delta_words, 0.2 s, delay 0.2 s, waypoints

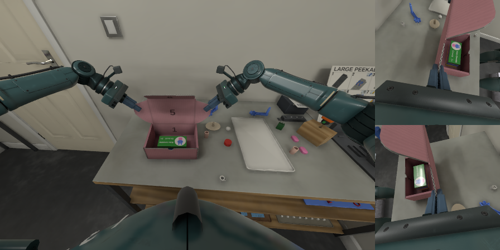R 82 309 438, -69 72 4, 2 -3 100, 2. L -210 310 439, 70 71 3, 3 2 -100, 2. Base. Head 0 43. Camera 485, 0 68 73, 100 0 0

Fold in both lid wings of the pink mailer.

R left 1 down 2 near 9 tipaway 1 cw 9 close 2 L down 1 near 9 tipaway 1 ccw 9 close 2 B500500500 E501500
